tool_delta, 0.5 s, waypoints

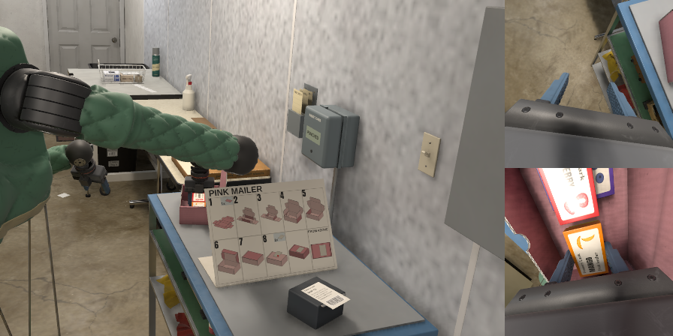R -155 844 1946, 0 100 1, 100 0 8, 53. L -520 752 1858, 10 82 57, 98 2 -20, 70. Base. Camera 893, 2 33 95, 100 -6 0

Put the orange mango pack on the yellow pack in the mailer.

R501500500500500500515 L500500500 B500500500
